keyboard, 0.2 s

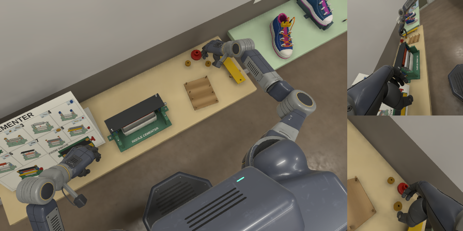R 195 1018 617, 0 100 0, -70 0 72, 37, tips 15 21 124, 23 73 125, 6 73 125, -10 40 66, -21 39 60. L -261 868 107, 0 100 0, -50 0 -87, 34, tips 15 -22 125, 21 -71 126, 4 -71 126, -12 -72 122, -27 -74 109. Base. Camera 1908, 2 95 32, 100 -2 0

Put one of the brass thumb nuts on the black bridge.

R> f7 w1 x1
